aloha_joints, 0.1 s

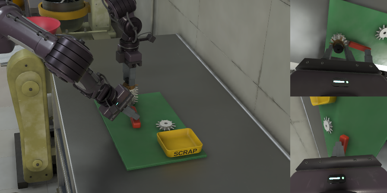R joints 75 52 -123 114 2 -49 11, 502 -150 47, 72 14 -69, -68 -11 -73, 0. L joints 105 0 -128 78 -55 22 1, 513 -2 110, 0 1 -100, 19 -98 0, 39. Torso joints 745. Base. Camera 154 -1512 872, 24 85 -47, 97 -25 3
[1.840, -0.003, -2.242, 1.366, -0.959, 0.387, 0.015, 0.35, 1.312, 0.914, -2.153, 1.993, 0.038, -0.858, 0.197, 0.00, 0.745, 0.000, 0.000, 0.000]

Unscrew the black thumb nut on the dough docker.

[1.851, -0.008, -2.258, 1.370, -0.941, 0.397, -0.428, 0.35, 1.306, 0.911, -2.150, 1.981, 0.017, -0.845, 0.209, 0.00, 0.744, 0.000, 0.000, 0.000]
